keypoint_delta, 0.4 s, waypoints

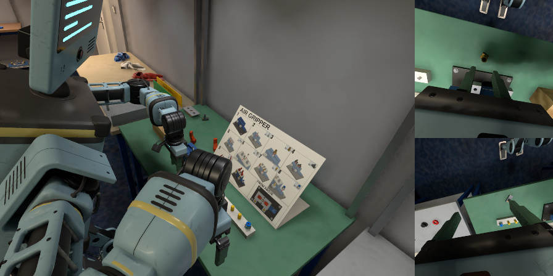R 10 494 293, 0 100 0, -54 0 84, 110. L -106 642 696, 0 100 0, -54 0 84, 37. Base. Camera 1578, 2 58 81, 100 -3 0

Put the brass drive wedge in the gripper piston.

R500500500 L491529491503501495498501503
